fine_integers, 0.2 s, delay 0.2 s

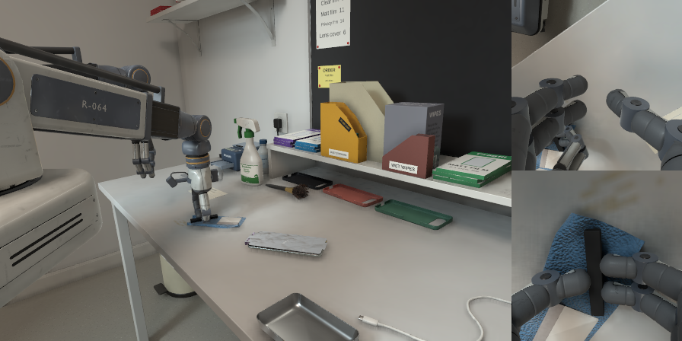R 508 -302 764, 0 0 -100, 89 46 0, 7, tips 0 -13 130, 12 11 131, -12 11 130. L 550 -143 889, 2 0 -100, 99 17 2, 15, tips 0 17 146, 12 -15 147, -12 -16 147. Camera -303 -602 1138, 94 18 -28, 17 -98 -6
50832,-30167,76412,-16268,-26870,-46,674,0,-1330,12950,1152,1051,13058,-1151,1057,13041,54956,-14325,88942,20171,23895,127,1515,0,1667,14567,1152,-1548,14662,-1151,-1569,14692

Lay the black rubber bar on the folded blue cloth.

50833,-30173,76423,-16274,-26866,-44,2513,0,-2124,12951,1151,2009,13046,-1152,2016,13031,54959,-14327,88940,20175,23891,125,1523,0,1650,14570,1151,-1582,14674,-1151,-1584,14711
